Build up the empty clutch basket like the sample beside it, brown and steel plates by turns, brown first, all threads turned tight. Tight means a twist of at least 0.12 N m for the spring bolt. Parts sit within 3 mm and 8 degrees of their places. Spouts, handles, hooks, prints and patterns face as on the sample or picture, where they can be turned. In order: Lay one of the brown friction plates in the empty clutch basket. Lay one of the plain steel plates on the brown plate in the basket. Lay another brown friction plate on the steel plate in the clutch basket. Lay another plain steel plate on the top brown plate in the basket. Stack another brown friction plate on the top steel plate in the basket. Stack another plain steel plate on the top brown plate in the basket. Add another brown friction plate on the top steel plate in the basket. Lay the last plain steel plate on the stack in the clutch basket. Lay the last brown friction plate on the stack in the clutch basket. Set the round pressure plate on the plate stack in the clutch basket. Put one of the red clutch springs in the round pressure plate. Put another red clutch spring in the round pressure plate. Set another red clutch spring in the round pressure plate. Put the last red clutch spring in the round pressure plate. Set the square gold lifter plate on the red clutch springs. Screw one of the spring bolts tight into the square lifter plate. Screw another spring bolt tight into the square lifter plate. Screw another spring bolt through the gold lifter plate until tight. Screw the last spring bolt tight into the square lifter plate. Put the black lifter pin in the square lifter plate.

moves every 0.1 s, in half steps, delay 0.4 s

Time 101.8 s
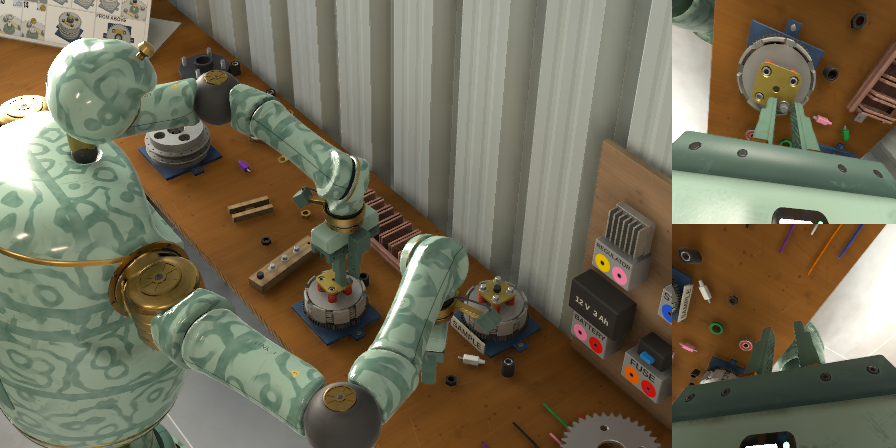C540 R529803521500600500482500402026e497751456 L497818585500600499559501581020e444753634

L500498500500390500500
L498500499500390500500
L498500499500392500500
L498498499500404500500
L498498499500424500500
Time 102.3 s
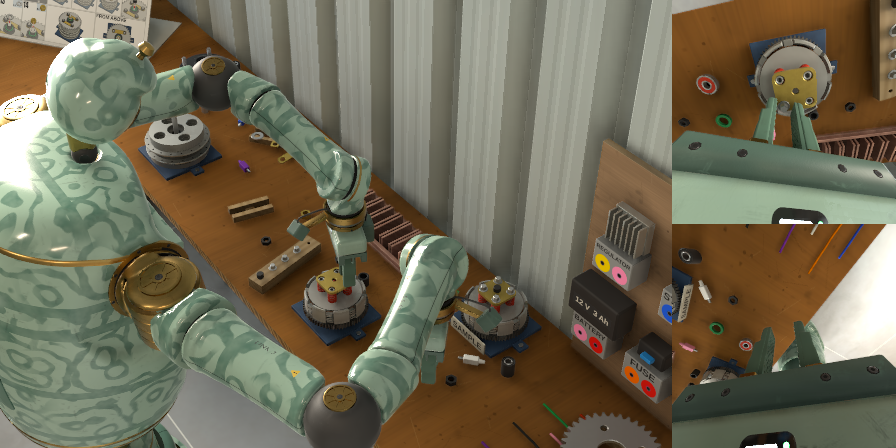C540 R529803521500600500482500402026e497751456 L497818585499600500451500587020e445745632

L498498499500456500500
hold
L499500502
L499500502501502498480
hold
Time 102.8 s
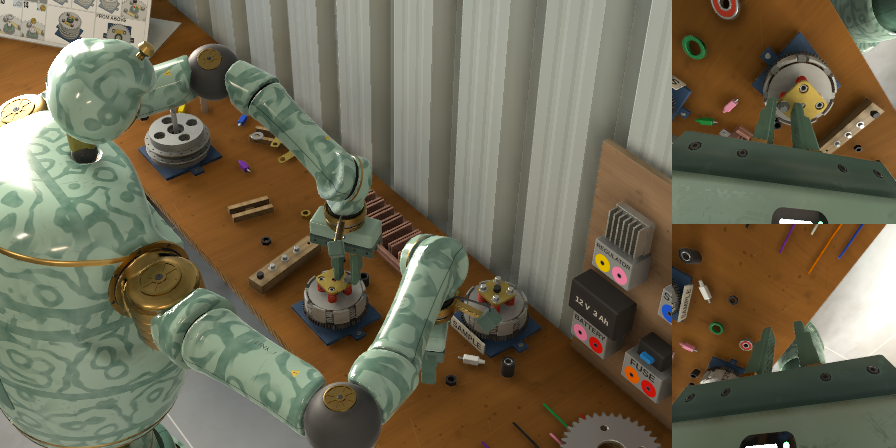C540 R529803521500600500482500402026e497751456 L497818585499600500404499528020e445738629

L500498500500500500500
hold
hold
hold
L500498500500532500500
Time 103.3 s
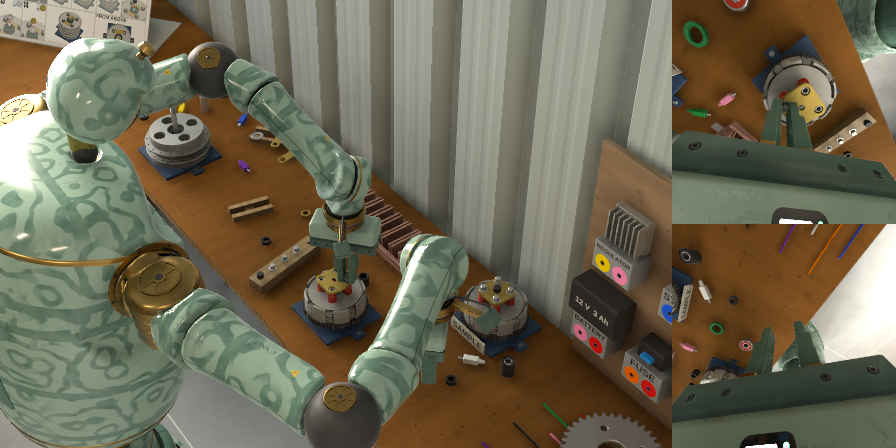C540 R529803521500600500482500402026e497751456 L497818585499600500404499528008e444738629

L500498500500568500500
L500498500498590499500
L500498500498604499500
L500498500500610500500
L500498500500610500500
